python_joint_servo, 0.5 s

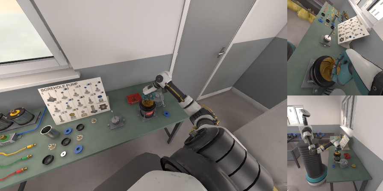R joints 14 49 103 77 -85 -42, 444 -360 170, -1 0 -100, 55 84 -1, 4, tips 17 33 106, 18 61 108, 6 44 74, -10 40 66, -21 39 60. Torso joints 412. Base. Head -35 45. Camera 64 -52 716, 57 -40 -71, -57 -82 0
arm.servo_j([0.237, 0.848, 1.804, 1.352, -1.485, -0.733])
arm.gripper.move(0.004)
arm.move_thumb(0.017, 0.033, 0.106)
arm.move_index(0.018, 0.061, 0.108)
arm.move_middle(0.006, 0.044, 0.074)
arm.move_ring(-0.010, 0.040, 0.066)
arm.move_little(-0.021, 0.039, 0.060)
torso.move(0.412)
base.move(0.000, 0.000, 0.000)
head.move(-0.611, 0.786)

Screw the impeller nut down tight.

arm.servo_j([0.015, 0.746, 2.097, 0.625, -1.344, 0.306])
arm.gripper.move(0.000)
arm.move_thumb(0.019, 0.051, 0.097)
arm.move_index(0.022, 0.041, 0.096)
arm.move_middle(0.006, 0.044, 0.069)
arm.move_ring(-0.010, 0.040, 0.060)
arm.move_little(-0.020, 0.039, 0.055)
